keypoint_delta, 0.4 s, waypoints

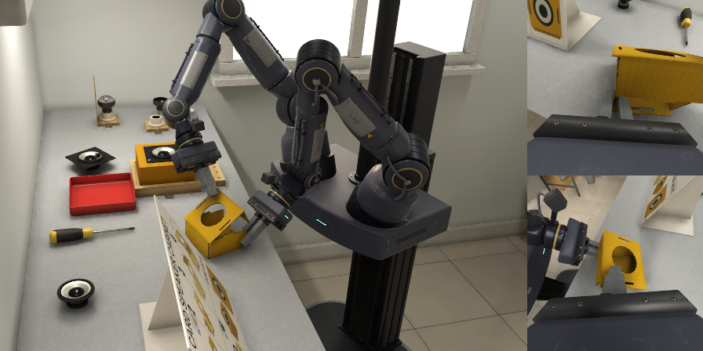R -93 736 1294, 45 67 -59, -80 0 -60, 0. L -9 829 1230, -63 63 -45, -58 0 82, 9. Base. Camera 854, 2 47 88, 100 -5 0

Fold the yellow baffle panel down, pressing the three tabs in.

R500500500503500502496500497 L505497502497504511508504496 B500500500
